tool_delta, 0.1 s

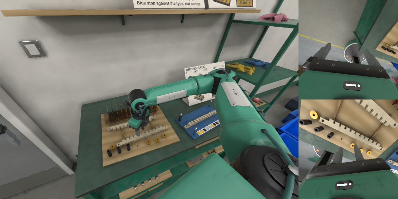R -45 503 372, 0 100 1, 51 -1 86, 36. L -507 361 185, 0 100 0, 85 0 53, 110. Base. Head -32 38. Camera 624, 0 62 78, 100 0 0

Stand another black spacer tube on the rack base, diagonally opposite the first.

R525451508501501503500 L500500500500500500500 B500500500
